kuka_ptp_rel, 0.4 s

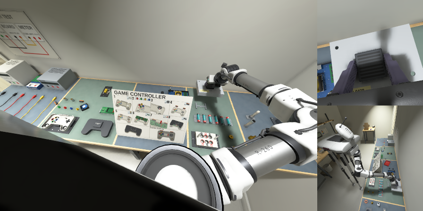R joints 58 104 -108 90 -86 42 20, 895 -119 144, 51 13 -85, 23 -97 -1, 51. Torso joints 676. Base. Head 21 54. Camera 239 26 659, 56 21 -80, 35 -94 0

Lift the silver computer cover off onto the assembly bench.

PTP_REL {A1 -0.34, A2 -7.26, A3 -0.07, A4 -12.48, A5 3.59, A6 -0.10, A7 -13.93}
GRIP(39.7)
